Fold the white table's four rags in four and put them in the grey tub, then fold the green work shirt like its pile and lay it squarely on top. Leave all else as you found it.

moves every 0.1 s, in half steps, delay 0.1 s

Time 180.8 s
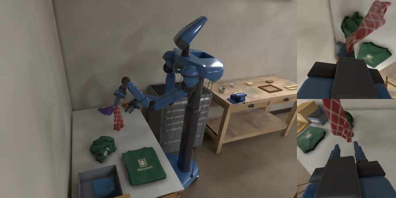C528 R457759654452538421417509555045e564742689 L435711605461583461587547515006e518711608

R509510486496488515500
R504504495499496504500
R501500498
hold
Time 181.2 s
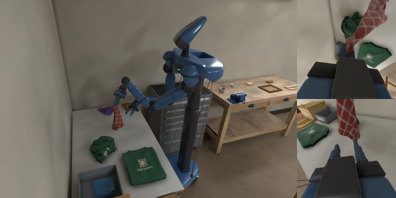C528 R458762650456531416411500546045e563742689 L435711605461583461587547515006e518711608

hold
hold
hold
hold
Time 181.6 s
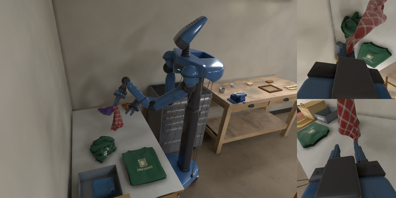C528 R458762650457532416411500546045e563742689 L435711605461583461587547515006e518711608

hold
hold
hold
hold
